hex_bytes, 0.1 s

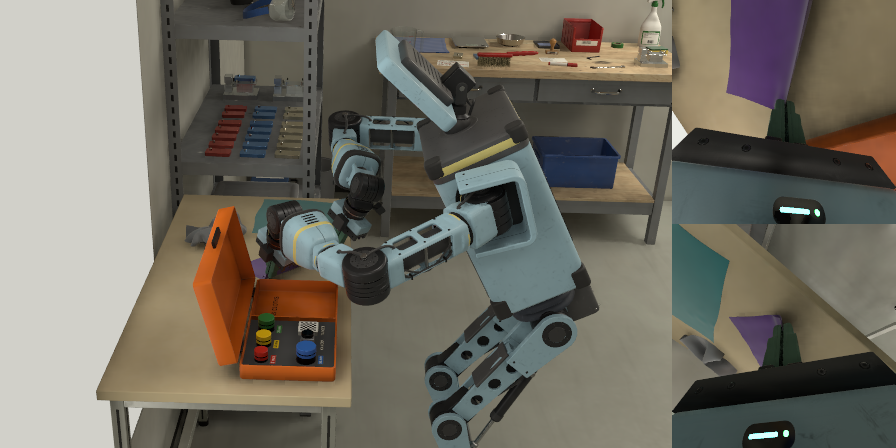R 22 1024 2106, -38 90 21, 64 42 -65, 2. L -138 1025 1951, -19 90 39, 63 42 -66, 2. Base. Camera 1052, 1 41 91, 100 -3 0

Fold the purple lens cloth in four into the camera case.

8088018058047F7801FFF800800800800800800FFF800800800
